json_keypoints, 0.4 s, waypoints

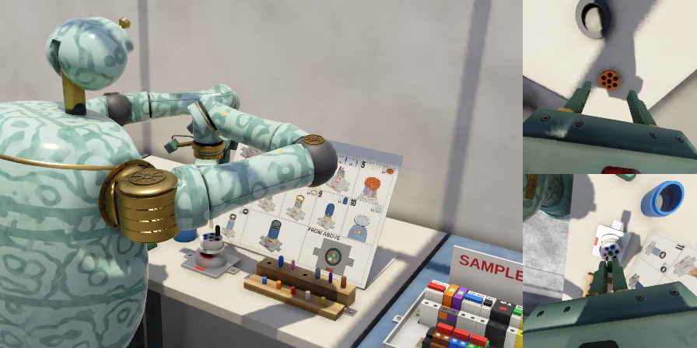R 374 -28 145, 0 0 -100, 72 70 0, 10. L 638 236 76, 0 1 -100, 80 61 1, 65. Base. Camera -456 -1060 748, 64 67 -37, 73 -69 2
{"right": {"points": [374.4, -28.3, 265.4, 363.2, -38.8, 145.5, 384.7, -17.9, 145.4]}, "left": {"points": [637.9, 234.2, 196.5, 671.6, 261.4, 76.8, 604.1, 209.9, 76.2]}, "base": [0.0, 0.0, 0.000]}

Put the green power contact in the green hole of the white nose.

{"right": {"points": [374.4, -28.8, 246.2, 364.6, -38.0, 126.2, 384.0, -19.0, 126.2]}, "left": {"points": [637.9, 234.4, 196.4, 671.6, 261.5, 76.7, 604.1, 210.1, 76.2]}, "base": [0.0, 0.3, 0.000]}
